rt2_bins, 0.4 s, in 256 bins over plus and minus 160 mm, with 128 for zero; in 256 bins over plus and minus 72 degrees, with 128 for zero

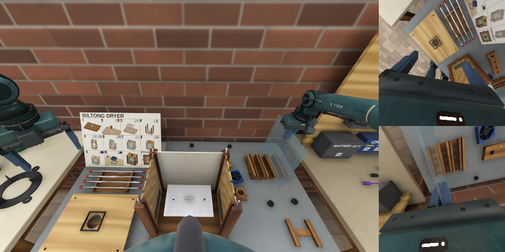R 602 -440 237, 10 1 -99, 2 100 1, 4. L 390 389 372, 0 0 -100, 63 -77 0, 110. Base. Head 0 40. Camera 114 0 712, 77 0 -64, 0 -100 0

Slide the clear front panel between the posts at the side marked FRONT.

0 128 128 150 128 128 128 255 128 128 128 128 128 128 0 128 128 128 128 128
